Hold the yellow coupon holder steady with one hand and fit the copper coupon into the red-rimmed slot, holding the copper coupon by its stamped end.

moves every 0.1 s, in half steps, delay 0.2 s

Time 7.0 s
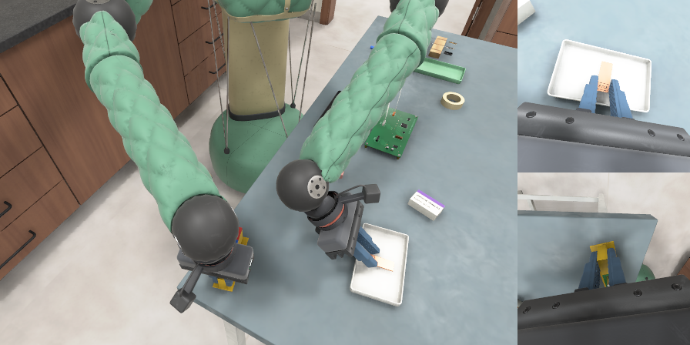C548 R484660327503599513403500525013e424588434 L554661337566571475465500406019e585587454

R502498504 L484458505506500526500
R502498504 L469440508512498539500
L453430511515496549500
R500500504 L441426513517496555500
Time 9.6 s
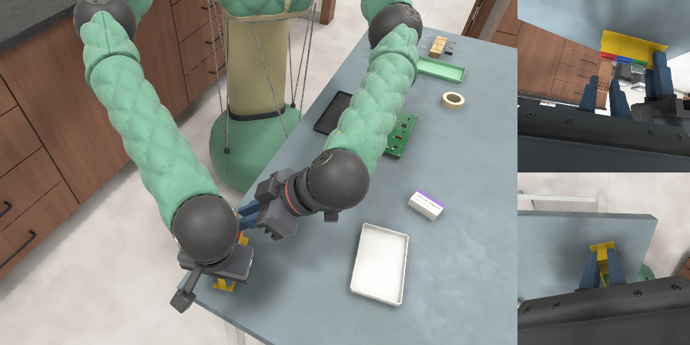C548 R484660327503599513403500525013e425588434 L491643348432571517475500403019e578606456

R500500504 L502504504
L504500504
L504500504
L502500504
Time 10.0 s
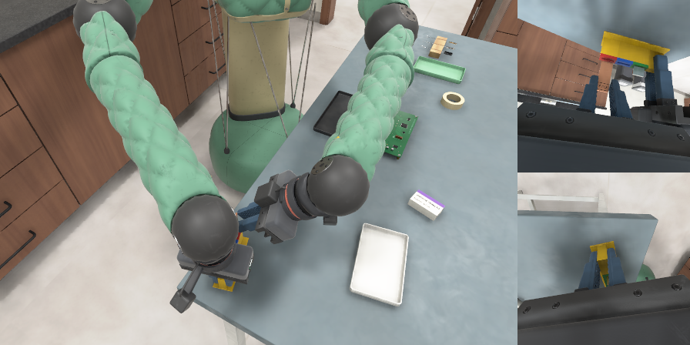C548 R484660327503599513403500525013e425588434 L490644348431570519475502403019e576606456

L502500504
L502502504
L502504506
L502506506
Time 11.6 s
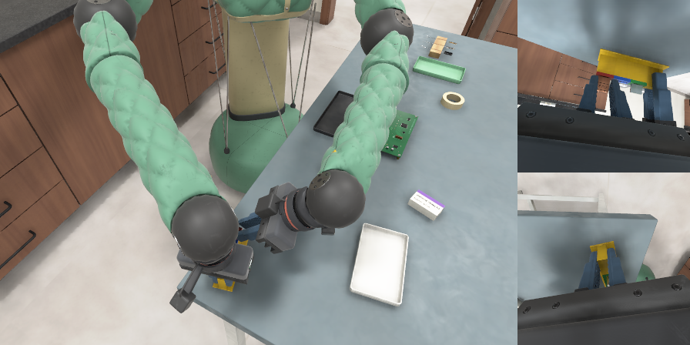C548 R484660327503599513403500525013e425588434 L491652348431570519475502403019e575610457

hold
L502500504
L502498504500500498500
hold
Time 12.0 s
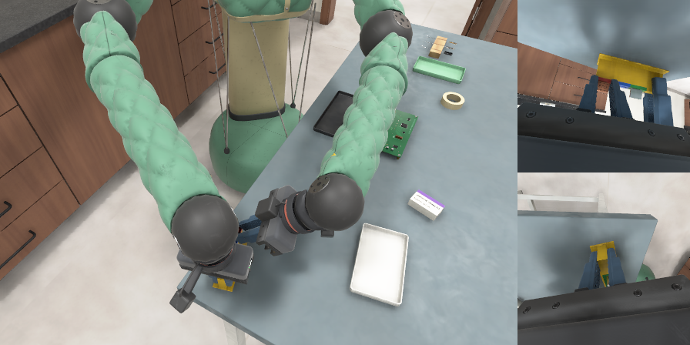C548 R484660327503599513403500525013e425588434 L491654348431570519475502403019e574611457

R502496504 L502496506500500500500
hold
hold
hold
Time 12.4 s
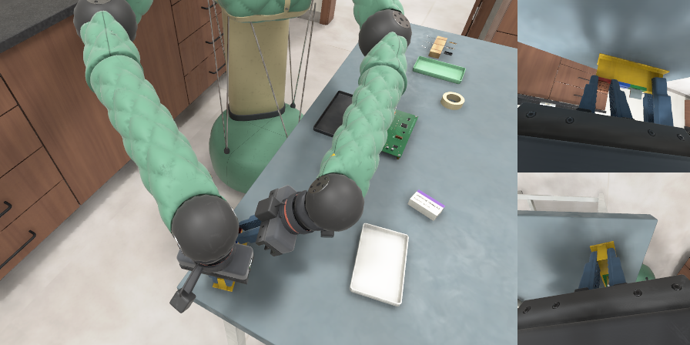C548 R484660327503599513403500525013e425588434 L491654348431570520475502403019e574610457

hold
R502496506 L502494506
hold
hold
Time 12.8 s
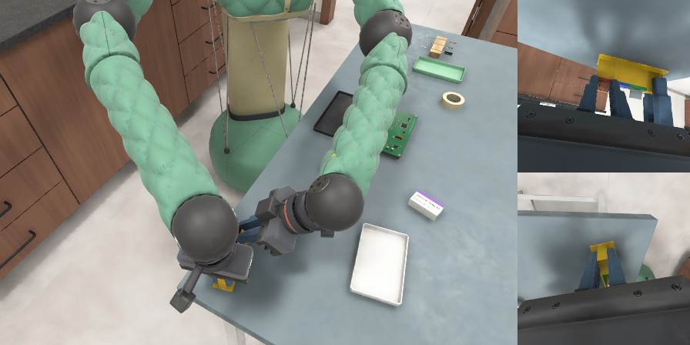C548 R484660327503599513403500525013e424588434 L491654348431570520475502403019e574610457

hold
L502494506
hold
hold
L502494506
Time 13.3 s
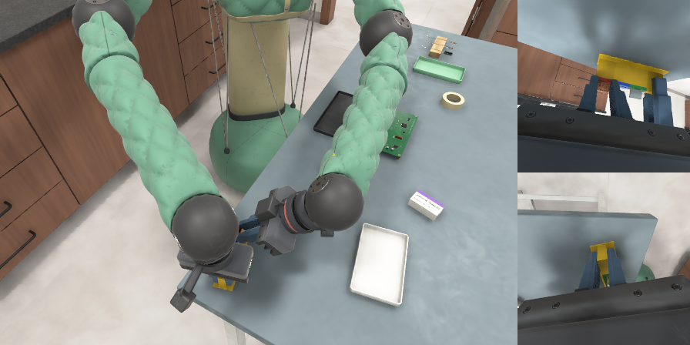C548 R484660327503599513403500525013e424588434 L491654348431570520475503403019e574610457

R500496504500500500517 L502494506500500500510
hold
hold
hold
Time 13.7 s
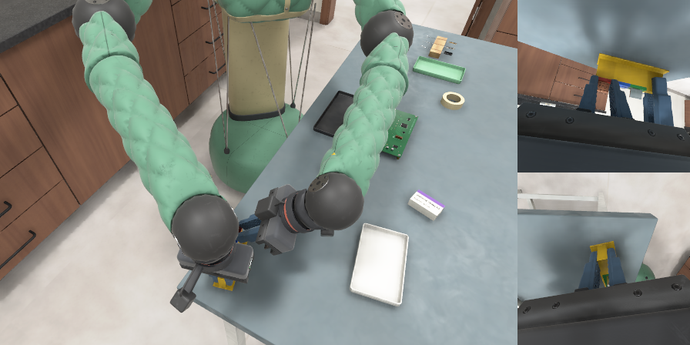C548 R484660327503599514403500525021e424588434 L491654348431570520475503403025e575610457

R502494504
R502488502 L506492502
R500476498 L512482501498500500500
R500450496 L522458499
R500422496 L532436496
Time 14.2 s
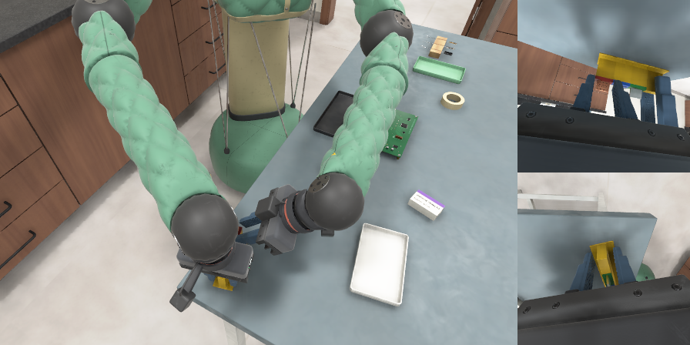C548 R484660327503599514403500525030e424588434 L491653348431570520475503403029e574610457

R500404498 L538422496
R498404498 L538418494
R500420498 L532432496
R500448500 L520454499
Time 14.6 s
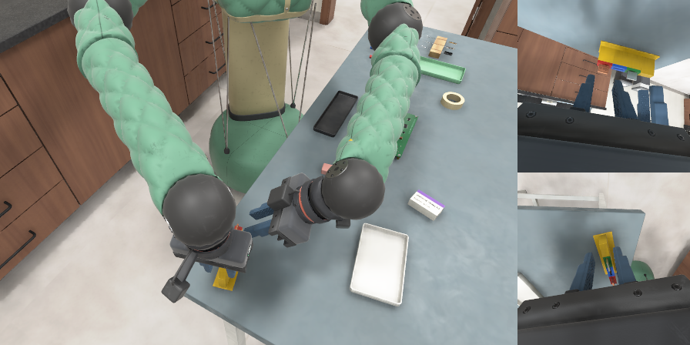C548 R483645326504599513403500525030e424581433 L497642346432570519475502403029e579604456

R500474500 L512478503
R500492502
R502496504 L502496504
hold
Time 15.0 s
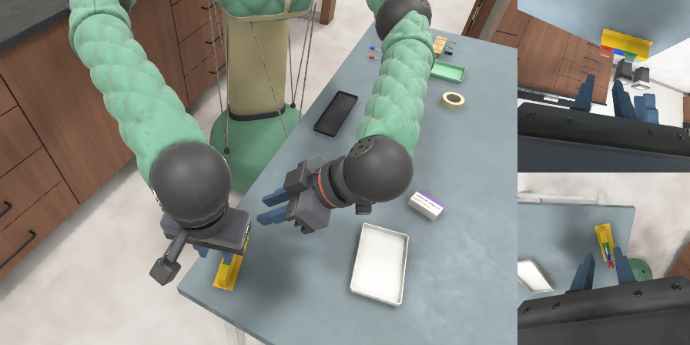C548 R483633325503599513403500525030e425575433 L502632345432570519475502403029e581599455

hold
hold
R502494506
R502492508 L502496506
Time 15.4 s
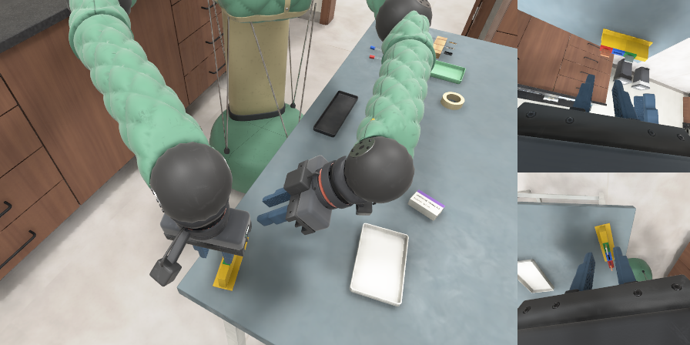C548 R483633325503599513403500525030e425575433 L502632344432570519475502403029e581599455

hold
hold
hold
hold
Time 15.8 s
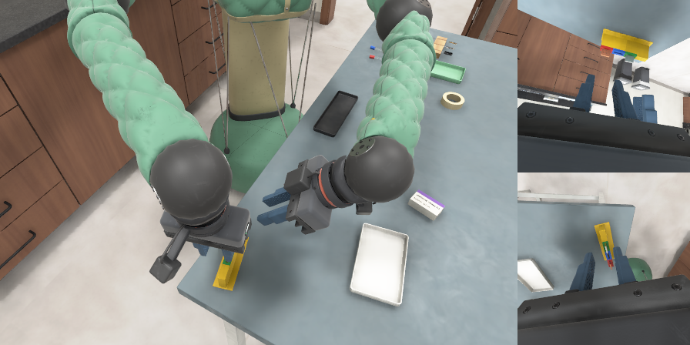C548 R483633325503599513403500525030e424575433 L502632344432570519475502403029e581599455

hold
hold
hold
hold
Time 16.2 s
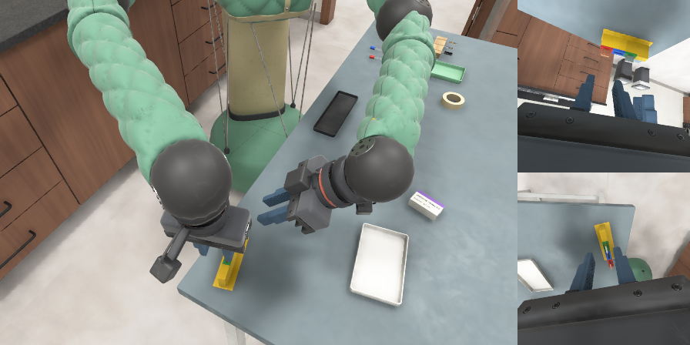C548 R483633325503599513403500525030e424575433 L502632344432570519475502403029e581599455

hold
hold
hold
hold
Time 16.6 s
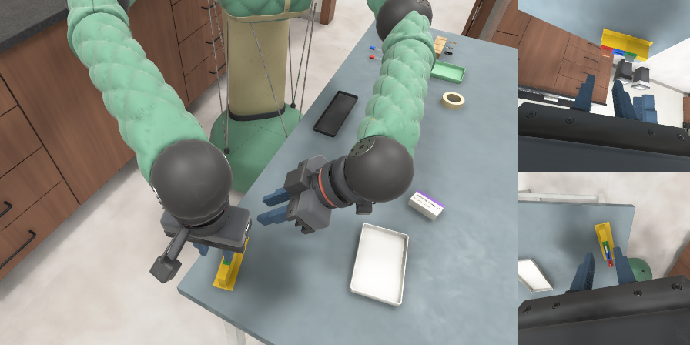C548 R483633325503599513403500525030e424575433 L502632345432570519475502403029e581599455

done
